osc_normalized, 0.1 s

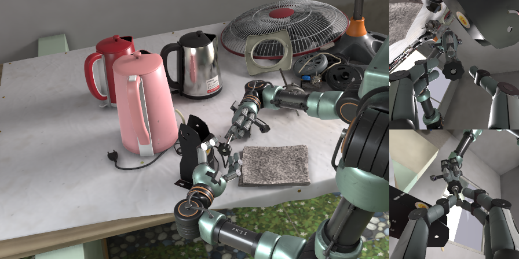R 512 -67 165, -17 98 5, -59 -14 80, 6, tips 0 -4 143, 12 22 147, -12 17 146. L 500 3 170, 17 -98 8, 68 17 71, 51, tips 0 35 145, 12 -34 147, -12 -34 146. Camera -48 902 1004, 47 -66 -58, -85 -52 -9

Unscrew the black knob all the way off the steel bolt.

[0.000, 0.000, 0.000, 0.000, 0.000, 0.000, 1.00, 0.000, 0.000, 0.000, 0.000, 0.000, 0.000, 0.000, 0.000, 0.000, 0.003, -0.001, -0.002, 0.063, -0.316, 0.031, 0.18, 0.000, 0.000, 0.000, 0.000, 0.000, 0.000, 0.000, 0.000, 0.000]
